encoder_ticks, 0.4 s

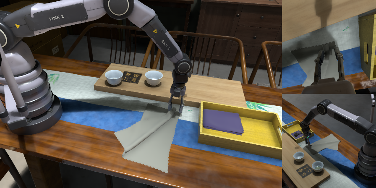R joints 28 71 69 0 40 -70, 489 -264 34, 1 0 -100, 67 -74 1, 31. Camera 43 -725 561, 42 69 -59, 86 -51 2
2371,2859,2828,2048,2499,1248,31

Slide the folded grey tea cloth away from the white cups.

2396,2734,2999,2047,2452,1325,31
